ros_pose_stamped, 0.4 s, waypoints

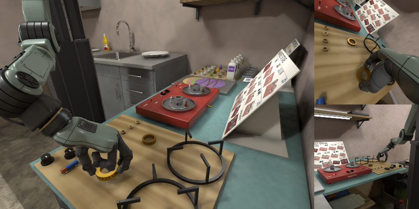R 661 196 47, 0 0 -100, 7 100 0, 52, tips 20 20 149, 31 92 150, 8 91 150, -13 49 71. Base. Camera 1005 258 373, -88 21 -43, 26 97 -4
pose: {position: {x: 0.6614, y: 0.1958, z: 0.0466}, orientation: {x: 0.035, y: 0.999, z: 0.000, w: 0.002}}
gripper: {position: 0.0518}
thumb: {thumb_x: 0.0196, thumb_y: 0.0204, thumb_z: 0.1487}
index: {index_x: 0.0311, index_y: 0.0918, index_z: 0.1500}
middle: {middle_x: 0.0082, middle_y: 0.0907, middle_z: 0.1496}
ring: {ring_x: -0.0132, ring_y: 0.0491, ring_z: 0.0707}
base: {forward: 0.0000, left: 0.0000, turn_left: 0.000}

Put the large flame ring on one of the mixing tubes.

pose: {position: {x: 0.6614, y: 0.1959, z: 0.0544}, orientation: {x: 0.035, y: 0.999, z: 0.000, w: 0.001}}
gripper: {position: 0.0369}
thumb: {thumb_x: 0.0213, thumb_y: 0.0364, thumb_z: 0.1466}
index: {index_x: 0.0300, index_y: 0.0837, index_z: 0.1489}
middle: {middle_x: 0.0082, middle_y: 0.0830, middle_z: 0.1479}
ring: {ring_x: -0.0142, ring_y: 0.0517, ring_z: 0.0678}
base: {forward: -0.0001, left: 0.0000, turn_left: 0.000}
